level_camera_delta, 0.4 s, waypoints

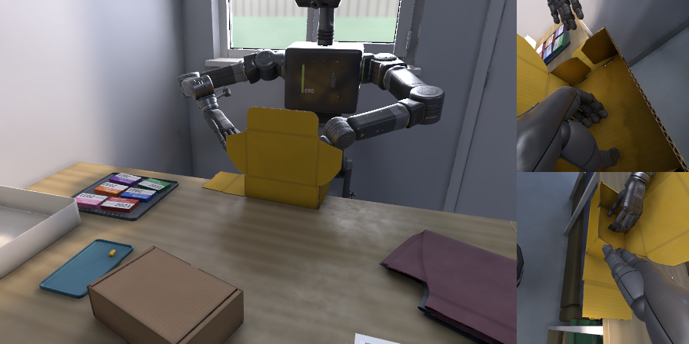R -117 434 1199, -5 100 5, 72 7 -69, 29, tips 56 104 74, 27 143 97, 4 154 102, -17 142 101, -40 123 85. L 130 503 1018, 1 100 -1, 97 -1 -26, 47, tips 15 -16 124, 21 -78 125, 4 -78 125, -12 -78 122, -27 -80 109. Base. Camera 1321, 0 40 92, 100 0 0

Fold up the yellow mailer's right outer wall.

R497561565487502486499t500500500i500501500m500500500r500503496l500500500 L508516499499500495486t500500500i499511499m500499501r500500500 B500500500
